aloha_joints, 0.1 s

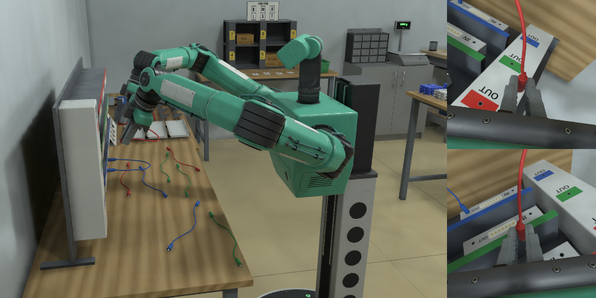R joints 123 33 -103 93 -76 66 -111, 666 -88 385, 43 28 -86, 7 94 34, 12. L joints 123 37 -101 96 -79 68 -108, 659 119 388, 45 -26 -85, -13 93 -35, 11. Torso joints 563. Base. Camera 632 1466 822, -18 -92 -33, -98 19 0
[2.139, 0.647, -1.764, 1.678, -1.376, 1.195, -1.877, 0.10, 2.155, 0.571, -1.805, 1.623, -1.320, 1.154, -1.938, 0.11, 0.563, 0.000, 0.000, 0.000]

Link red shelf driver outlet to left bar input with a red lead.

[2.107, 0.627, -1.720, 1.595, -1.322, 1.190, -2.031, 0.00, 2.128, 0.554, -1.765, 1.549, -1.276, 1.163, -2.065, 0.00, 0.563, 0.000, 0.000, 0.000]
